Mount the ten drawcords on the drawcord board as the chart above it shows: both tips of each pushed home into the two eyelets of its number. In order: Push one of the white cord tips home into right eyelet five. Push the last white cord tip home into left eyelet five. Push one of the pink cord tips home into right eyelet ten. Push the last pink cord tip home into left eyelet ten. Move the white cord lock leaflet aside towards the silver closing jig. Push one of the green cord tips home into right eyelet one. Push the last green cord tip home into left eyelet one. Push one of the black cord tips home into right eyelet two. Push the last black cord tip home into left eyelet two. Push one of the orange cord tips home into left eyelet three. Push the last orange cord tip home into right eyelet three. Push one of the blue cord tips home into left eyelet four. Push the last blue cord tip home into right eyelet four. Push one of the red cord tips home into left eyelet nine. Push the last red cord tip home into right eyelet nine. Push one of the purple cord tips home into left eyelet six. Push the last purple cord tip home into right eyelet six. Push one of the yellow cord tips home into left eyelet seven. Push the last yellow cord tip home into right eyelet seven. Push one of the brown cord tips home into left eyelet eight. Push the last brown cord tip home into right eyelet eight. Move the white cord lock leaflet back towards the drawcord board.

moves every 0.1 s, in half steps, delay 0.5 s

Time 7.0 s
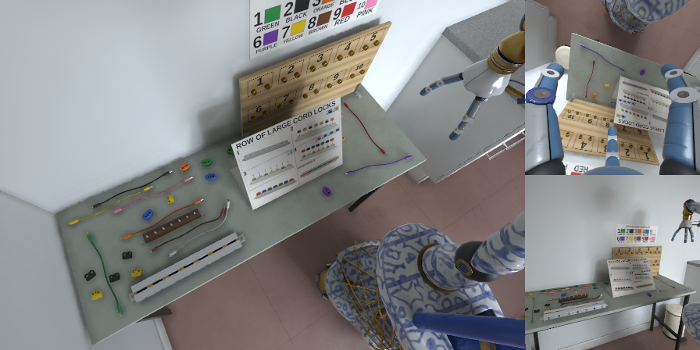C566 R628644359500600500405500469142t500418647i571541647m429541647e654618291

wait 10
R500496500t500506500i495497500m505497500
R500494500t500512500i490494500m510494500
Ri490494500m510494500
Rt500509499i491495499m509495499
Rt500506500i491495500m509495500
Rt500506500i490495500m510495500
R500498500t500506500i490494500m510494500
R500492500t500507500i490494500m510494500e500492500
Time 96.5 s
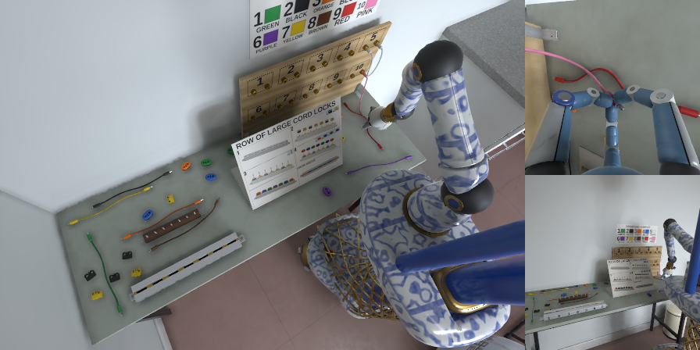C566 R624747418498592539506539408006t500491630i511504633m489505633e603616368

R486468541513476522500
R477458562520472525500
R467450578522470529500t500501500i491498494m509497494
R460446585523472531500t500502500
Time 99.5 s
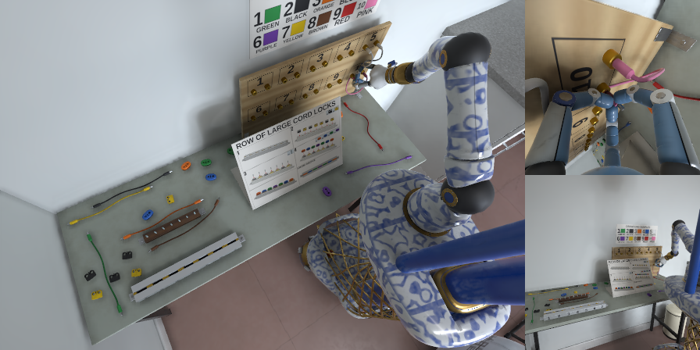C566 R605723456444568547514564424005t500493629i512504633m489505633e622617378

R495500505
R493500507
hold
hold
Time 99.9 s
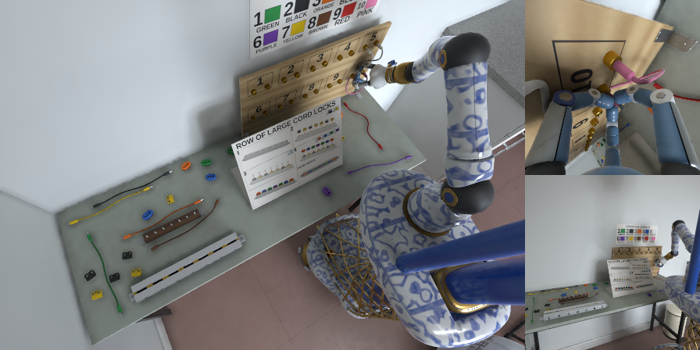C566 R605723456444568547514564424005t500493629i512504633m489506633e622617378

hold
R498498498
R501498492
R510500482
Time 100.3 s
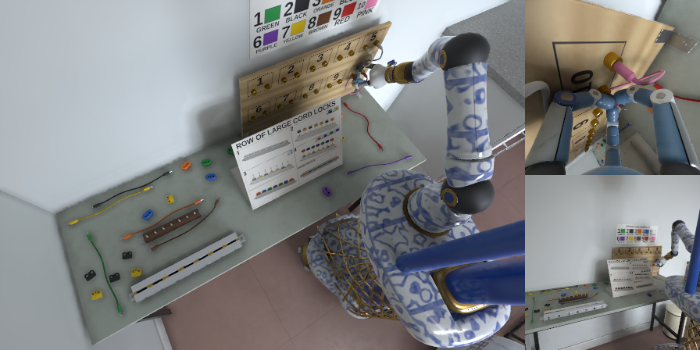C566 R605724456444568547514564424004t500495628i512504633m489506634e622618378

R518504471
R528514459499498496500
R535524450499496490500
R542534445498494486500
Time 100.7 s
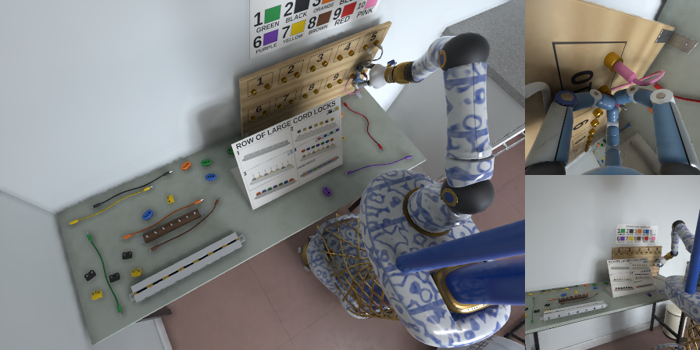C566 R604723456444568547514564425004t500494628i511504633m489506634e622617378

R550542440498494484500e498504502
R552548440497492482500
R552548440495490481500
R556546443495490479500
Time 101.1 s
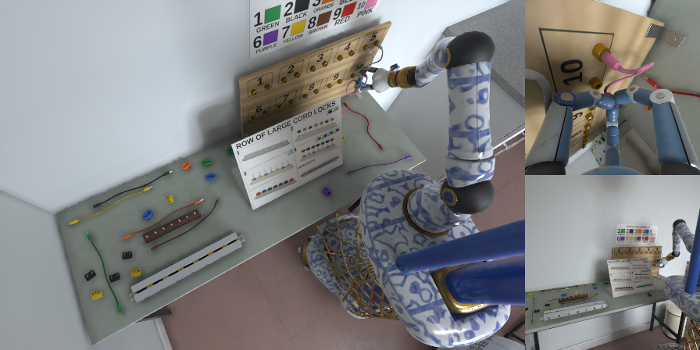C566 R609725449445569547516564425004t500494628i511504633m489506634e624615377

R561544447495488479500
R568536454496486474500
R575526461496482472500
R578520466496480472500
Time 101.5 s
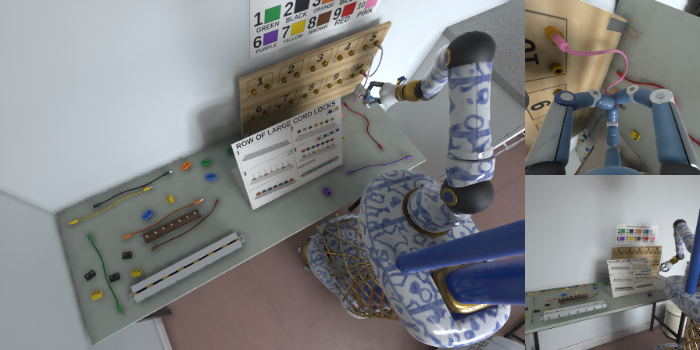C566 R619735437451576543528560425004t500494628i511504634m489506634e624617378

R573518475496480474500
R555518486497484482500e502518512
R534520495501490490500
R512524502506496499500
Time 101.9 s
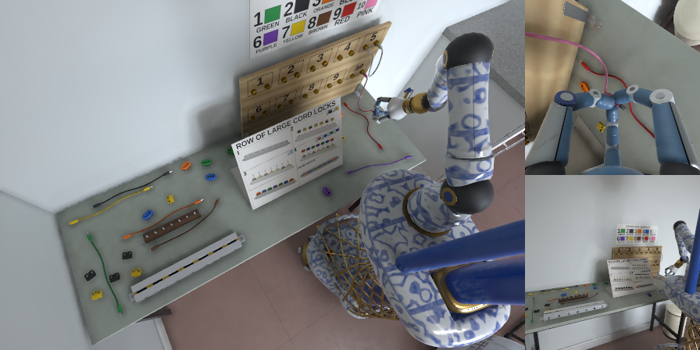C566 R633743426461585537544552427004t500494628i511504634m489506634e626619379

R497524508509498505500
R492524511509500507500
R490522512509500507500
R491520509509500507500
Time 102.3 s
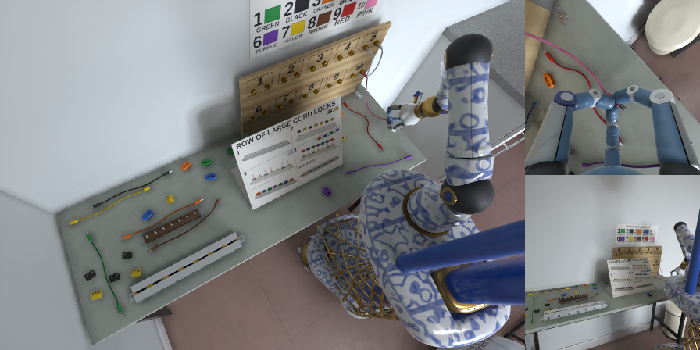C566 R647747421470590531561543433004t500494628i511504634m489506634e627622382

R491518507507500507500
R495514505505502505500
R497508505505500503500
R498504502502500502500
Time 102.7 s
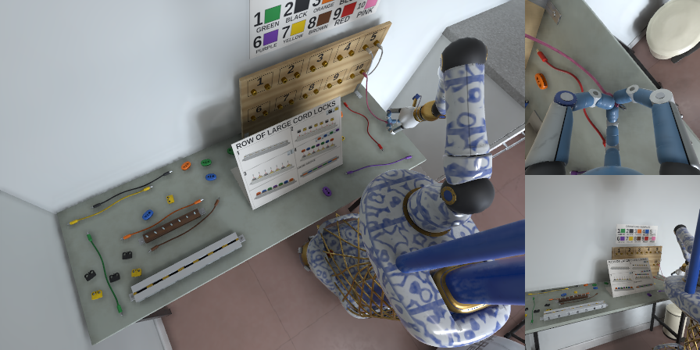C566 R647752423467588535560548436004t500494628i511504634m489506634e630628385

hold
hold
Ri494498496m505497496
R500498500t500501500i499500500m501500500
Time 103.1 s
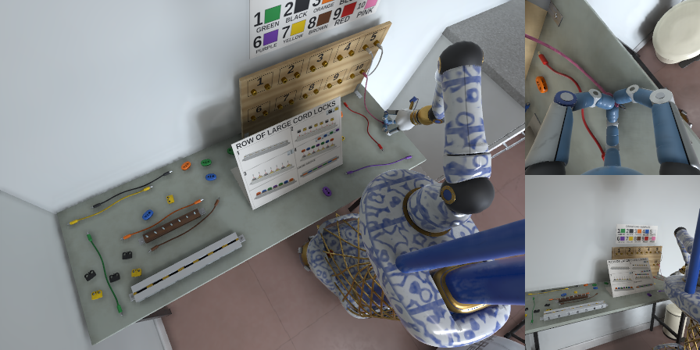C566 R645756424463584539558554439004t500494628i511504634m489506634e632631387

Rt500499500i501501500m499501500
Rt500498500i502501500m498501500
Rt500496500i502502500m497501500
Rt500496500i503502500m497502500
Rt500490502i506505500m494504500
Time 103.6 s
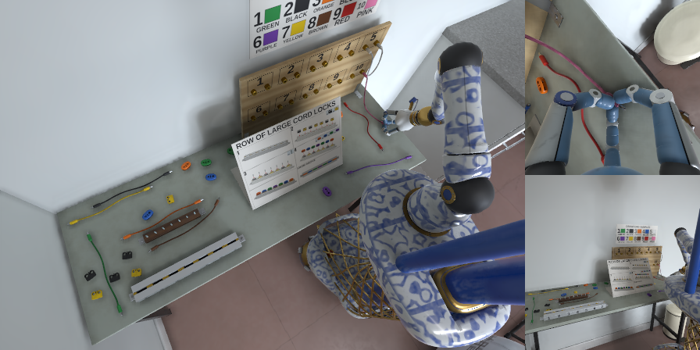C566 R645756425463584540558554439004t500494629i511504634m489506634e632631387

Rt500490503i505505499m495503499
Ri503504499m496503499
Rt500495502
hold
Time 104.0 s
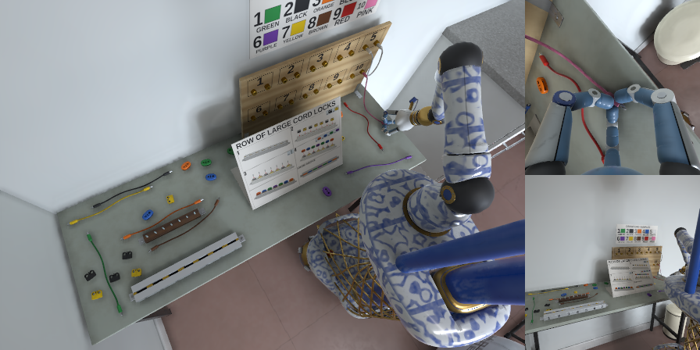C566 R645756425463584540558554439009t500492629i513505634m487507634e632631387

Rm499502500
Rm499502500
R500498500
hold
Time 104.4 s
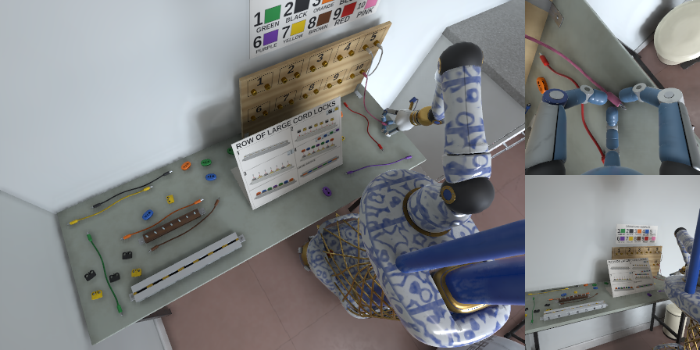C566 R645756425463584540558554439023t500482631i518510633m483509633e632631387

R500498500
R502490498498500498500m500499500
R505476493495500495500m501499500
R510460486491500491500
R515446482486500488500
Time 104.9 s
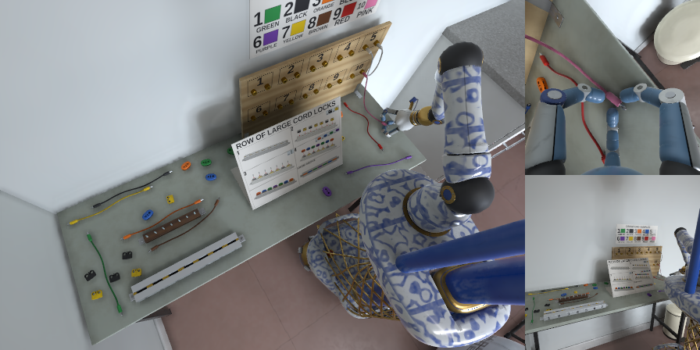C566 R645756425463584540558554439026t500479632i518510633m482511632e632631387

R518444483486500486500
R514454486486500488500
R509470491491500493500
hold
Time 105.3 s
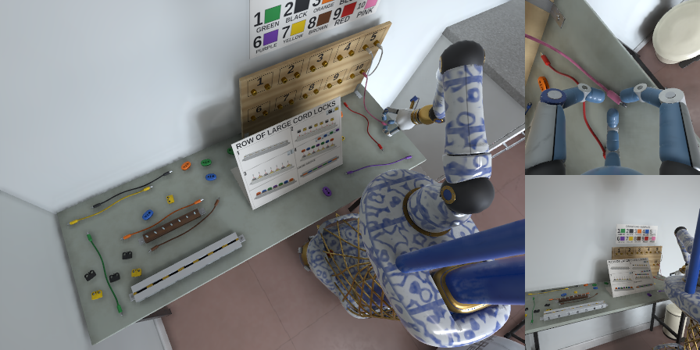C566 R646752424465586538559551438026t500479632i518510633m482511632e630626384

hold
hold
R498498500499490496500e488504500
R498498502503478490500
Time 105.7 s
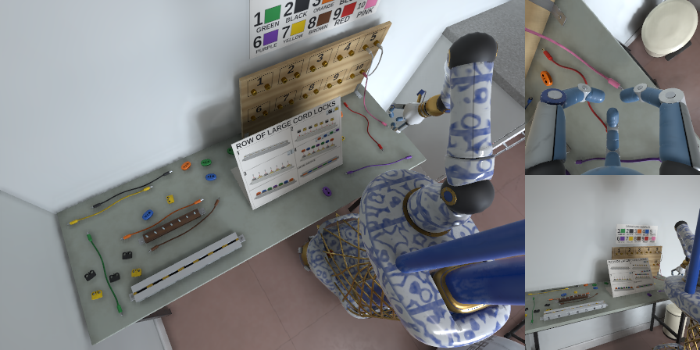C566 R649742420473591530563540433025t500479632i518510633m482510632e627616378

R497496505505458481500
R495494505506440475500
R493492507508424469500
R491492507507414467500
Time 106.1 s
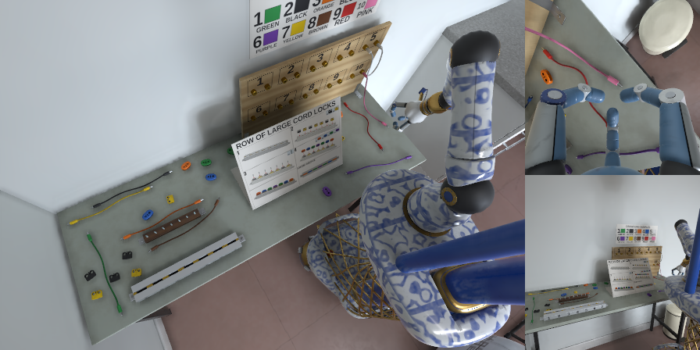C566 R649741420473592529563539434025t500479632i518510633m482510632e626617378

R491492507503408467500e467504493
R491492509502406469500e465506495
R491492509500406472500e471506496
R491494507498406474500e477506495
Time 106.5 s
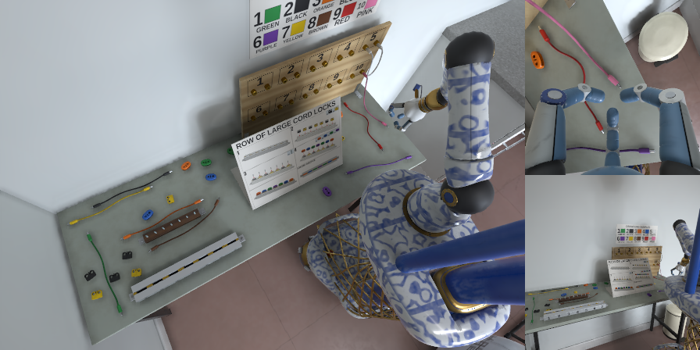C566 R649740421478595523587530462025t500479632i518510633m482510632e622616377

R493496507495406477500e479508497
R491498509493406479500e482510501
R491500509489404481500e484512502
R491502507487404484500e486514504
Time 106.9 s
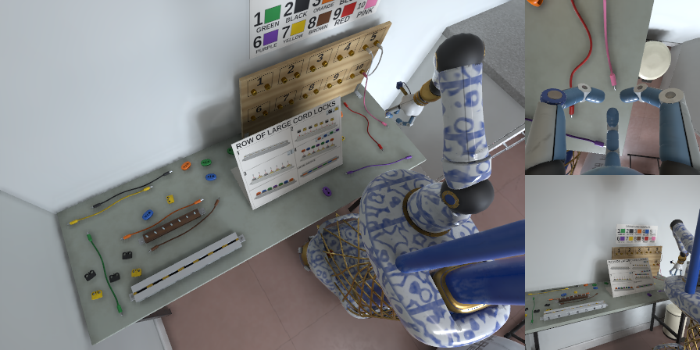C566 R647739422487598514596509528025t500479632i518510633m482510632e616617375

R493504507486406486500e489516508
R493504509484406488500e491518509
R493504509480404491500
R491504507479406493500
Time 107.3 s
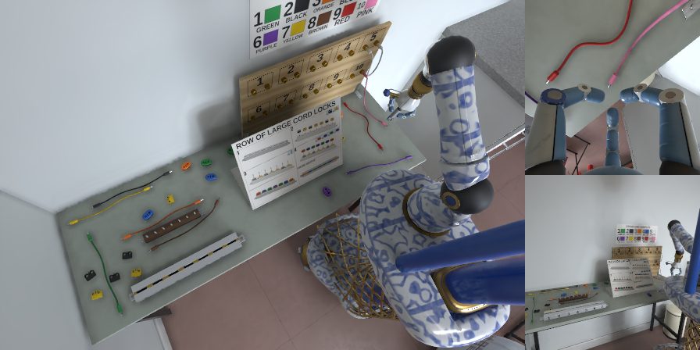C566 R646738424497600504555498583025t500479632i518510633m482510632e612619375

R493504507479414497500
R495504507480428499500
R497502505484448498500
R496502503490468499500
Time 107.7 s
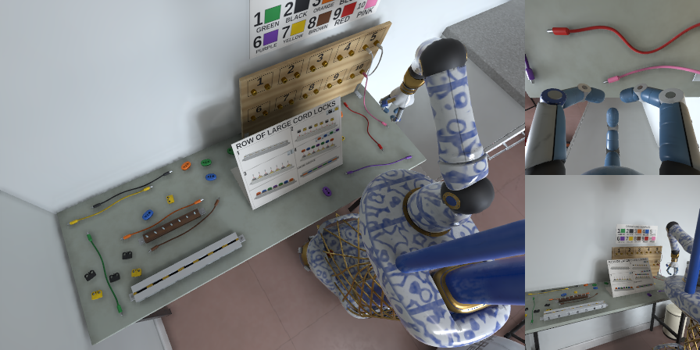C566 R644739425507600494488506599025t500479632i518510633m482510632e610622377

R498500500496484501500
R500500500
hold
hold
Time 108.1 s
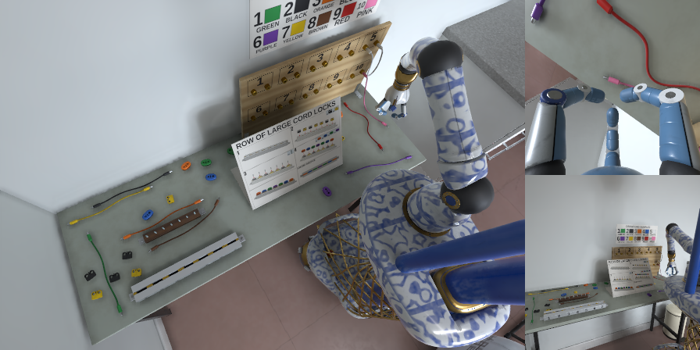C566 R643740427515598486435521574025t500479632i518510633m482510632e611625379

R502510500495502493500
R504522497487502484500e470550515
R504538497478500475500e459580520
R503548495473500470500
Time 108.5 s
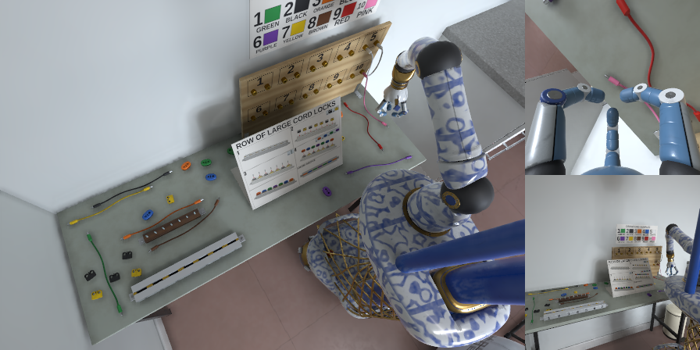C566 R643740427517597485428523565025t500479632i518510633m482510632e611625379

R503550495476500471500
R505544495481500479500
R505532495490500487500
R506524497
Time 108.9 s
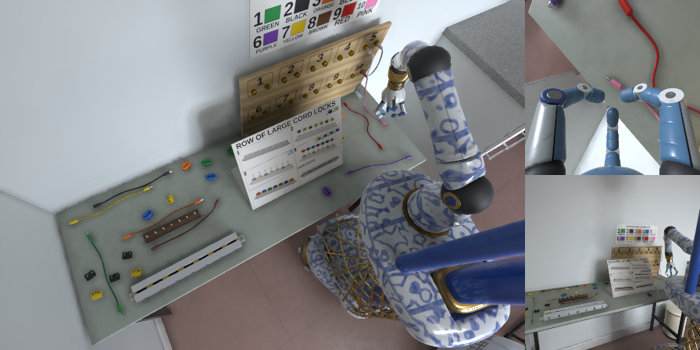C566 R644744426526593476431536563025t500479632i518510633m482510632e606634382

R504518497500500500500
R502512498
R502506498
hold
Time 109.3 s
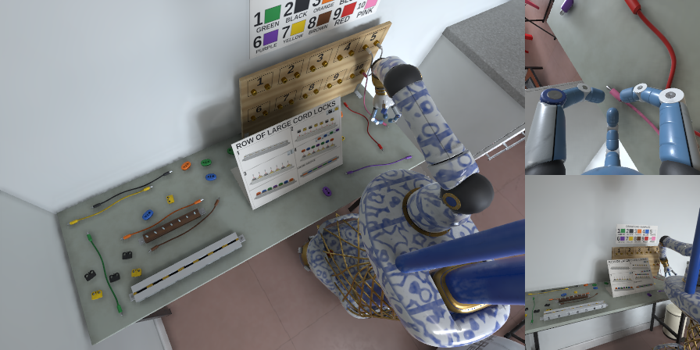C566 R645753425541584463439555557025t500479632i518510633m482510632e603651385

hold
hold
Ri500501500
hold
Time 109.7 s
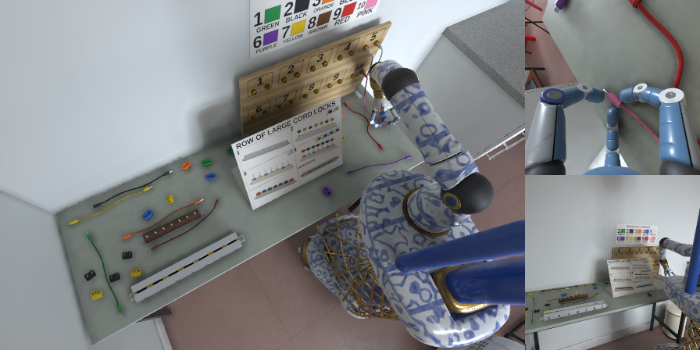C566 R645756424541584463439555557025t500479632i518510633m482510632e603653386

hold
R500500502
Rt500502500i498500500m501499500
R500502502t500505500i496498500m504498500
R500504502
Rt500504500i496498500m504498500
R502506500t500504500i496498500m504498500
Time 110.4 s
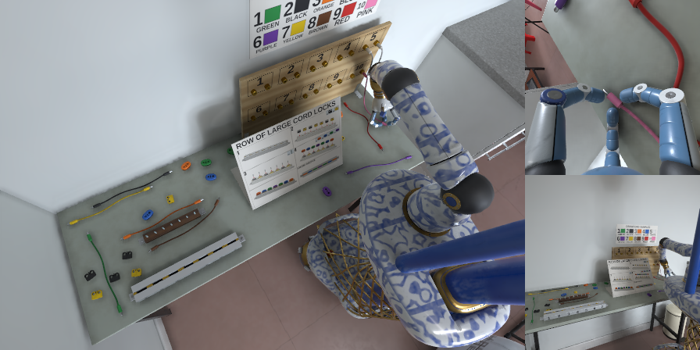C566 R646756424540584463439555557025t500479632i518510632m482510632e603653386

R502508498i496499500m504498500
R500508498t500504500i496499500m504498500
R500508498t500499500i496499500m504499500
Ri500501500m500501500
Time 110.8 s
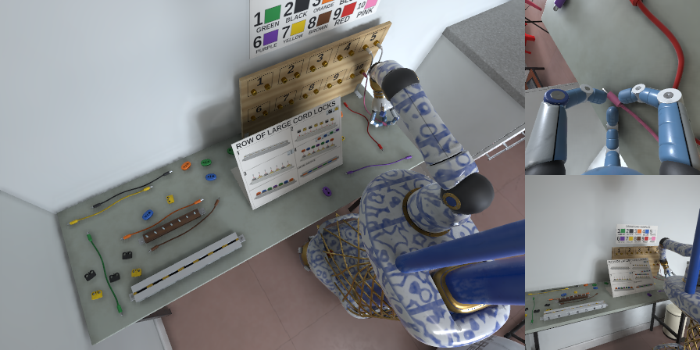C566 R646756425540584463439555557018t500484632i515508632m485509632e604653386

R502502500t500502499i497500498m503500498
R502492500500500500500t500504498i496500497m504500497
R500474500505500505500i495499497m505499497
R496460503512500512500i494498497m506498497
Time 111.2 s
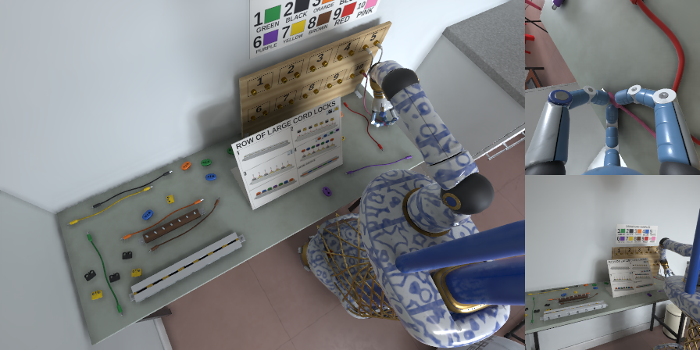C566 R645756425540584463439554557010t500487632i512505632m488506632e604653386

R495460505514500516500t500502499i493498496m507497496
R493468507514500516500i492498495m507497495
R495480505510500511500t500502499i491497494m508497494
hold
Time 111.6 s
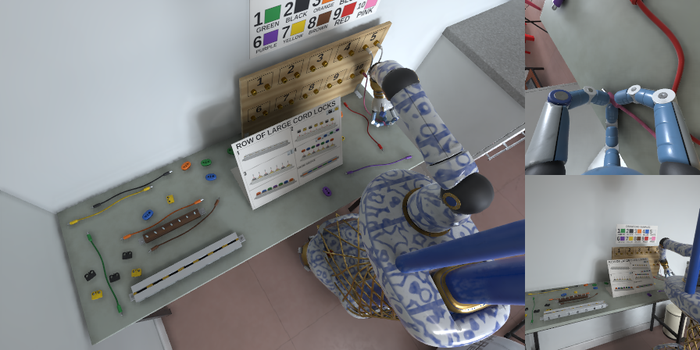C566 R646756425540584464438554557009t500488631i512505632m489506632e604650386

hold
Ri491498494m509497494
Rt500501500
R498498502504504501500
